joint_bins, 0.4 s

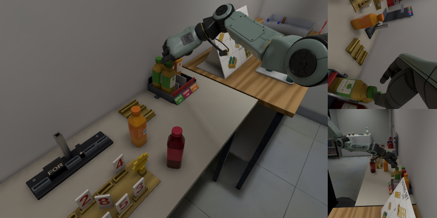R joints 20 40 52 50 -69 -127, 828 -108 199, 67 -7 -74, 12 99 1, 17, tips 20 32 148, 21 81 150, 8 54 75, -14 52 67. Torso joints 780. Base. Camera 275 388 606, 56 -48 -68, -64 -77 2

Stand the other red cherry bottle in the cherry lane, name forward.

120 113 162 112 87 193 43 127 126 129 127 130 128 128 127 136 128 127 135 128 128 128 128
